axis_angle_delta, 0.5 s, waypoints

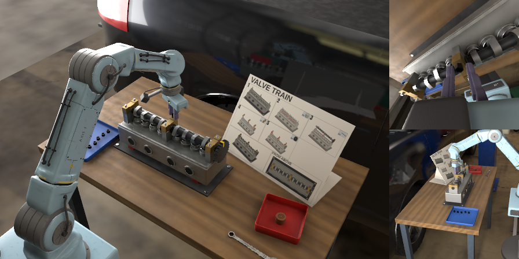R 627 27 196, 0 -1 -100, -36 -93 0, 21. Base. Camera -224 -666 1030, 63 44 -64, 57 -82 0

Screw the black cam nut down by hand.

position: -1.0 -0.2 0.0; rotation: -0.01 0.01 1.00 63.5
base: 0.0 0.0 0.0
